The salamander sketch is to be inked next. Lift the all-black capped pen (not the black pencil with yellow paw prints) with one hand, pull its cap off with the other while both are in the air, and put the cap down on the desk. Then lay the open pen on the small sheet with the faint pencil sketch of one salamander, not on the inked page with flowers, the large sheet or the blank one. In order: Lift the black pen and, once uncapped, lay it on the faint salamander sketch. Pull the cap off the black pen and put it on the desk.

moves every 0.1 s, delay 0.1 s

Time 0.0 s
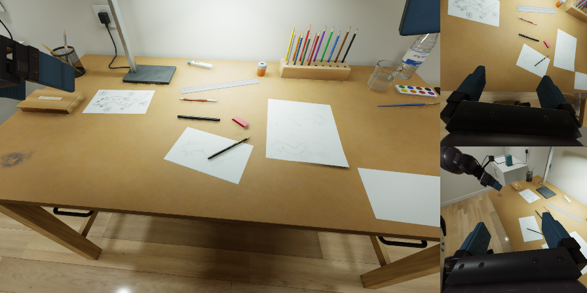C548 R532507296416529545544490589094e648497235 L433546322526574562596476487094e351506243

hold
R503500501500501501500 L500501501500499498500
R508501503500502502500 L499502502500499494500
R511502504499503503500 L498504503499498489500
R511502504499503503500 L497506504498496486500
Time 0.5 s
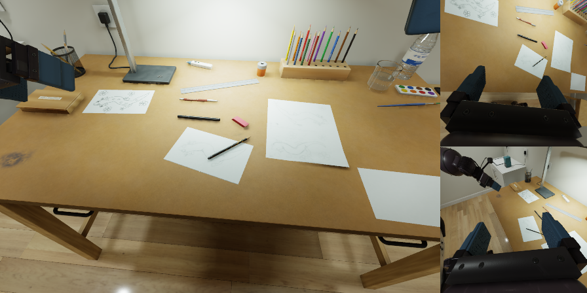C548 R534507297416527547546491588094e649498233 L433547323530572563595470489094e351507242

R513502505500503503500 L497507505498495484500
R517503506500504504500 L497508506498494483500
R520504507500505505500 L497508506497493482500
R521505507499505505500 L497507506497493483500
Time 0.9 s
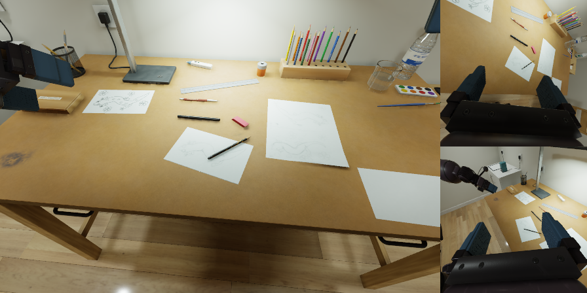C548 R541508299417523551551494586094e651501228 L432550325542565564585448497094e350509238

R521506509499505505500 L497507506497492483500
R522507510500505505500 L497507506496492483500
R522508511500505505500 L497507506495491484500
R521508512500505506500 L497507507495491485500
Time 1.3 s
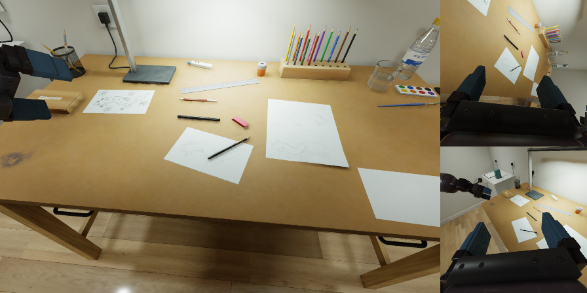C548 R550511303420517557558499582094e653504221 L431553328550557566569428510094e349511236

R519510513500504505500 L497507507494491485500
R518511514500503504500 L497507506493491485500
R516513514501502504500 L498506506493490485500
R514514514501502504500e503519504 L498505506493490486500
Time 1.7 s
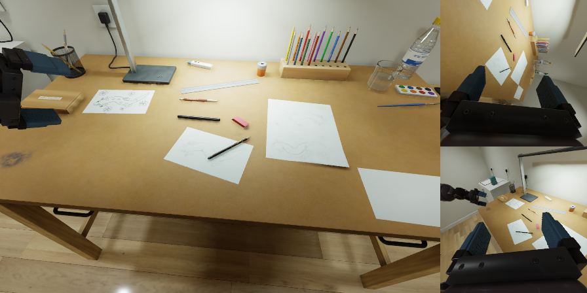C548 R558515309422511561562504578094e654510218 L429556330552551568549417526094e349512236

R511514515501501503500 L498505506493491486500
R508515515 L498505505493491487500
R505516516501499501500 L499505505493491487500
R502518517 L499505506492491487500
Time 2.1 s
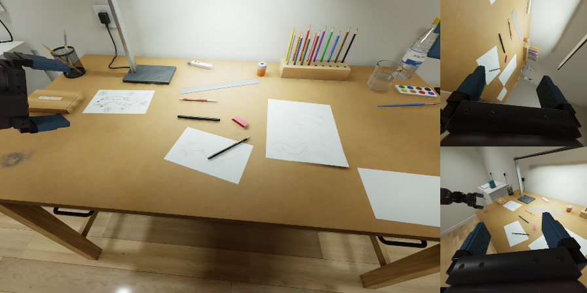C548 R562521316422508562563505578094e656519221 L429558333553548570527412540094e349515237

R498518517501498500500 L499505506491491486500
R497518516501497500500 L498504505491491486500
R494519516500496499500 L499504505491491486500
R492519516500496498500 L500504505491490486500
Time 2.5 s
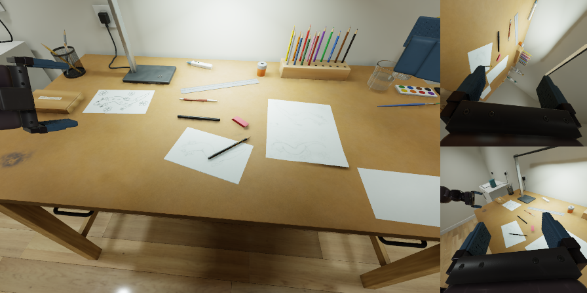C548 R561530324420507559559504580094e655530231 L428561336553546572499416554094e348519239

R489518515500496497500 L499504505491490486500
R489517515500496497500 L500503504491491486500
R488517514500496497500 L500502504492491486500
R486517514500495496500 L500503504492491486500
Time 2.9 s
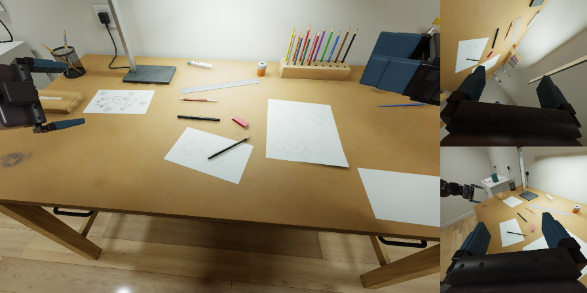C548 R556537330416510554554501584094e654535241 L428562338552544574473427562094e348526240

R485516514500495496500 L500503504491491486500
R485516513500495496500 L501502504491491486500
R485516513499495496500 L501502504491491486500
R484515513499495495500 L501502504491491486500
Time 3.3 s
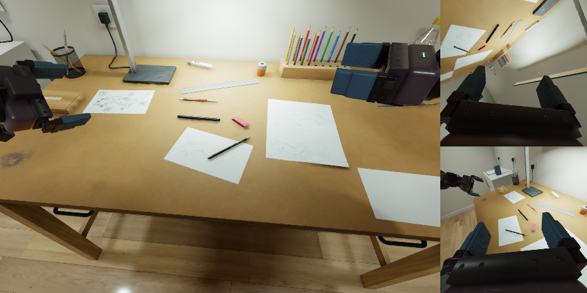C548 R551543336414514548549498587094e651538249 L428563339551543575453441566094e348532240

R483514513499496495500 L500502504492490487500
R483515512499496495500 L501502503492490487500
R483515512499495495500 L501502503491490486500
R484514513499495495500 L501502503491490486500
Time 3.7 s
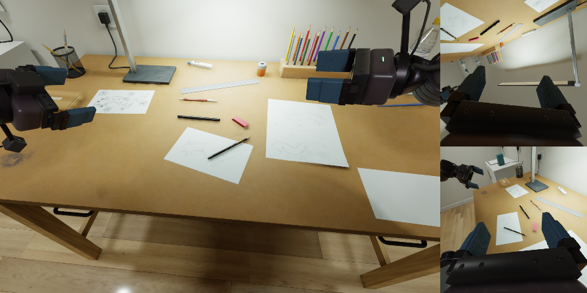C548 R543550341412521542543496590094e647540260 L429564341548542577433461563094e349543241

R483514513499496495500e488500524 L501502503492490486500
R482513512499496495500 L501501503492490486500
R482513512499496494500 L501501503492490487500
R482514512498496494500 L501501503492490487500
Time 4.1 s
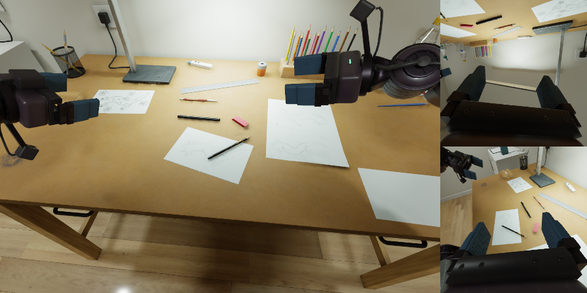C548 R535556347411530535535494593094e640541273 L429564342545542579417487554094e352557241

R482513512498496494500 L501501502492490487500
R482513512498496494500 L501501502491490486500
R483513512499496494500 L502501502491490486500
R482513512499497494500 L502501502491490487500
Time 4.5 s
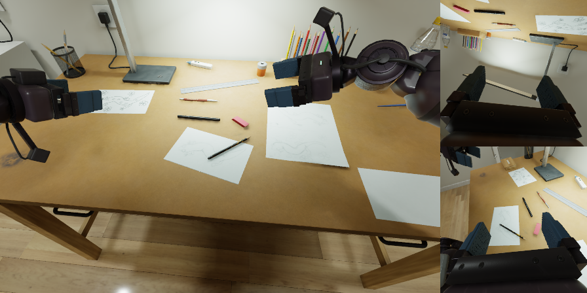C548 R527562353412538529529494596094e633542282 L430565343541544580409511541094e356567243

R482512512498497494500 L501501502491489487500
R481512512498497494500 L501501502491489487500
R482513512498497494500 L502502502491490487500
R482512513498497493500 L502501502491490487500
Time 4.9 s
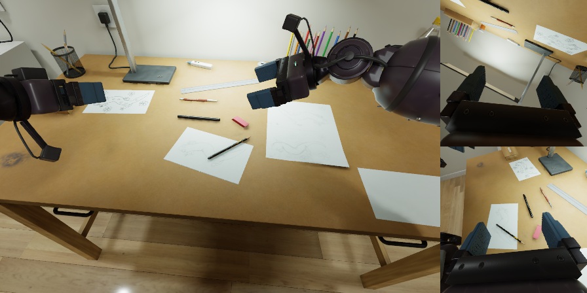C548 R520567357414546525525494597094e627543289 L430565344538546580408531525094e359573245

R482511513498497493500 L502500501491490487500
R481511512498498493500 L502500501491490487500
R481512512497498493500 L502501501491491487500
R482512513498498493500 L502501501491491487500
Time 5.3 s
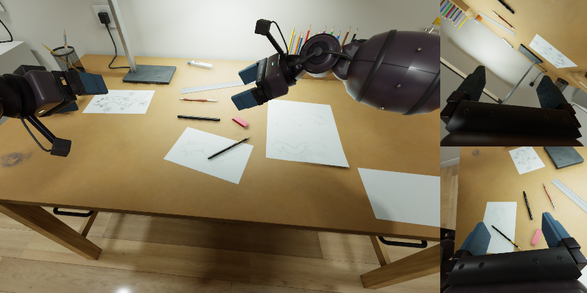C548 R511572363419556519520495598094e614543299 L431566344535550579415553504094e364581249

R482511513498498492500 L502501501491490486500
R482511512498498492500 L502500501491491486500
R481510513498498492500 L502501501490491486500
R482511513498499493500 L502501500490491486500
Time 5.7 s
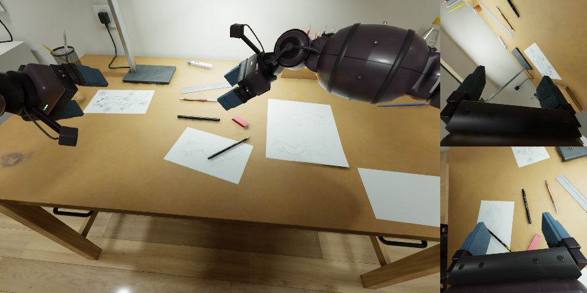C548 R504577368425564515516496599094e606542304 L432566345535553577427567487094e368585251

R483510513498499493464 L503501500491491486460
R484510511498499492500 L503500500491492486460
R484508511498500492500 L502500500491492486460
R485509511498500493500 L502500500491492486500
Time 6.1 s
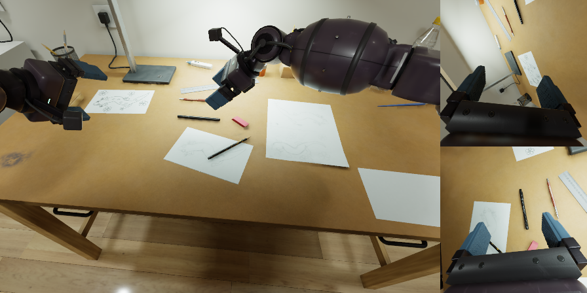C548 R496581374433574511515498599080e591540311 L433566345537556574448578466082e374590255

R486508511498500494500 L503500500491492486460
R488507510498500494500 L503501500491492485500
R490506508499500495500 L503500500492493485500
R490505507499500495500 L503499500492493485500
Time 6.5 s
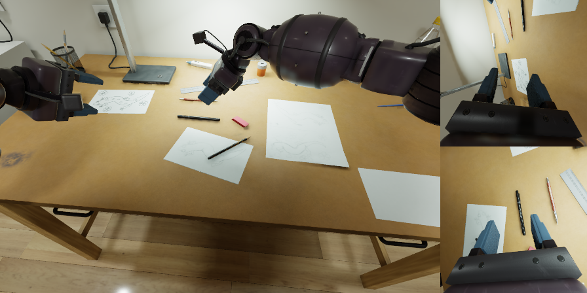C548 R490584378440579509514500599058e581539314 L435566345541557571471582451042e379595256

R491505507499500495500 L503499500493493486500
R493504506500500496500 L502500500494494488500
R495504504500500497500 L502500500495496491500
R495503504499500498500 L502500500497497493500
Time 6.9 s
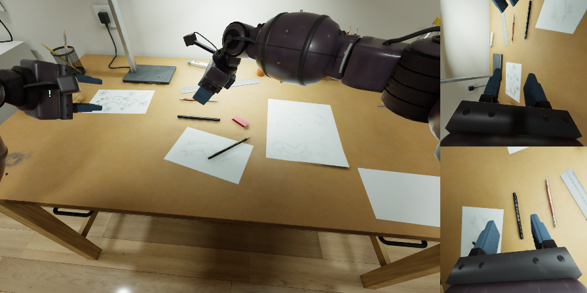C548 R487586381445583508514500599058e573539316 L436566345545556570490581442042e383598257

R495502503499500498500 L501500500498498495500
L500500500499499497500
R500499501
hold
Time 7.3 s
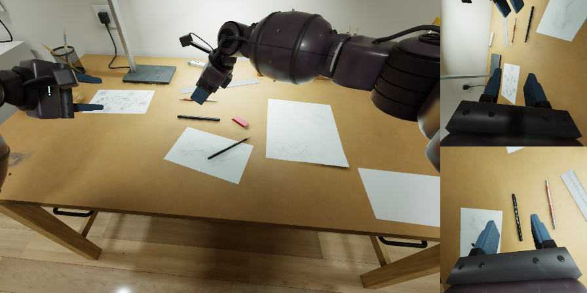C548 R486587381446584508514500599058e571539316 L436566345546555570495580440042e384599257

hold
R502510500500500498474
R505521500500499496500
R507529500499499495500
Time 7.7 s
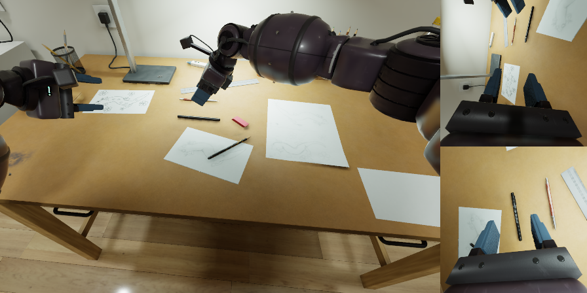C548 R487590382448585508514500599056e570539316 L436566345546555570495580440042e384600257

R507531500499499494500
R505529499500499495500e491508499
R503525500500499496500e491507499
R502520501
